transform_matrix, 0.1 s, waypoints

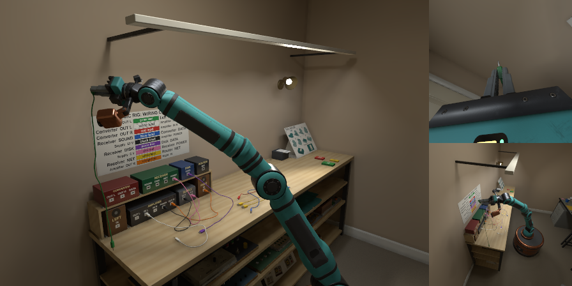R 833 540 691, 92 39 4, 31 -65 -69, 10. Camera -100 1122 733, 55 -80 -24, -82 -57 -1
matrix: 0.244 0.312 0.918 0.833 -0.647 -0.653 0.394 0.540 0.722 -0.690 0.043 0.691; gripper: 0.010

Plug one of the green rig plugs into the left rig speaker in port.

matrix: 0.244 0.312 0.918 0.834 -0.648 -0.652 0.394 0.540 0.721 -0.691 0.043 0.690; gripper: 0.000
